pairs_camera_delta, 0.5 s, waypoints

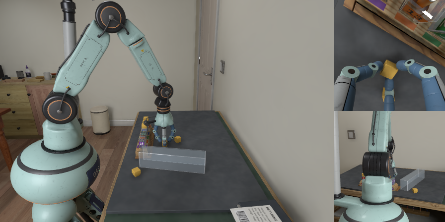R -11 143 1001, 3 93 36, -1 -36 93, 29, tips 0 -21 147, 20 12 147, -20 11 147. Base. Camera 529, -2 -93 -36

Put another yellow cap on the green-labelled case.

position x=-2 y=-23 z=-8 grip=-19 thumb thumb_x=+0 thumb_y=+9 thumb_z=-5 index index_x=-13 index_y=-8 index_z=-6 middle middle_x=+14 middle_y=-8 middle_z=-7 | base forward=+0 left=+0 turn_left=+0.0
